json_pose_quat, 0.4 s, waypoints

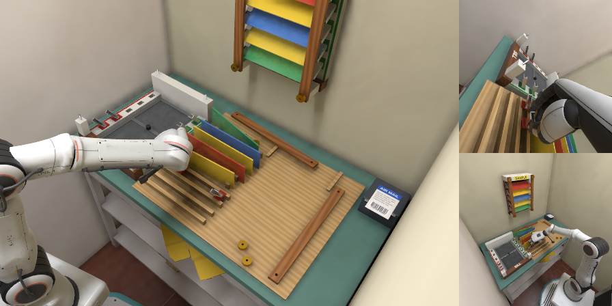R 588 -125 85, 33 -8 -94, 58 81 13, 9, tips 20 52 176, 34 87 179, 8 78 176, -14 58 82, -31 58 75. Base. Camera -129 -638 1034, 64 28 -72, 42 -91 2
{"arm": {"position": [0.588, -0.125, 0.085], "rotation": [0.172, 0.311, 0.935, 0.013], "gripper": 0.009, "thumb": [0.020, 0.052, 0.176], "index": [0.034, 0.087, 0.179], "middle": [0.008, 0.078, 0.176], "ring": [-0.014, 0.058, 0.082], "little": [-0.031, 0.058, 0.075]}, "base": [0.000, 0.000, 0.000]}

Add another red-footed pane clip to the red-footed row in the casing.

{"arm": {"position": [0.600, -0.104, 0.147], "rotation": [0.172, 0.311, 0.935, 0.012], "gripper": 0.000, "thumb": [0.023, 0.064, 0.173], "index": [0.032, 0.075, 0.176], "middle": [0.008, 0.076, 0.175], "ring": [-0.014, 0.060, 0.080], "little": [-0.030, 0.059, 0.073]}}
